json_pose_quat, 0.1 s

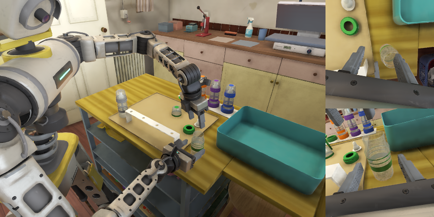R 484 78 57, 72 67 -19, 68 -73 0, 72. L 503 137 142, 21 10 -97, 41 -91 0, 60. Base. Camera 337 -503 603, 4 85 -53, 100 -6 -2
{"right": {"position": [0.484, 0.078, 0.057], "rotation": [0.234, -0.717, -0.283, -0.592], "gripper": 0.072}, "left": {"position": [0.503, 0.137, 0.142], "rotation": [0.025, -0.971, -0.210, -0.112], "gripper": 0.060}, "base": [0.000, 0.000, 0.000]}

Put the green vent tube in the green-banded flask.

{"right": {"position": [0.503, 0.097, 0.055], "rotation": [0.234, -0.717, -0.284, -0.592]}, "left": {"position": [0.502, 0.191, 0.142], "rotation": [0.022, -0.973, -0.210, -0.091]}}
